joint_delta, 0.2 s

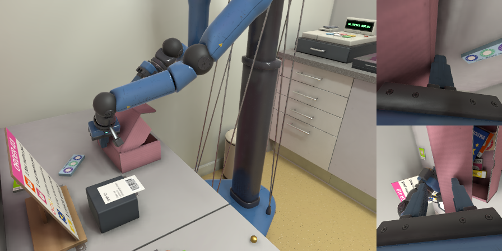R joints -40 -5 119 -27 -74 -56, 486 -4 225, 75 6 -66, -66 -5 -75, 46. L joints -11 37 39 31 -72 -88, 623 3 70, 1 -50 -87, 100 1 1, 0. Torso joints 775. Base. Camera 814 923 608, -46 -76 -46, -86 51 0

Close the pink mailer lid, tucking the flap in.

R513511469527493493500 L500502497500501499500 B500500500
